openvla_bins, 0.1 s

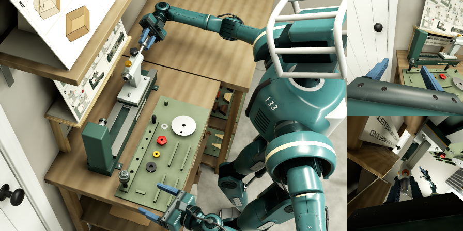R -113 -278 1581, -32 76 -57, 58 63 52, 25. L -64 248 1215, -82 -28 49, 54 -66 53, 86. Base. Camera 1324, 4 -59 -80

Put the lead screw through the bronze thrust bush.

128 130 127 128 128 128 0 128 128 128 128 128 128 199 128 128 128
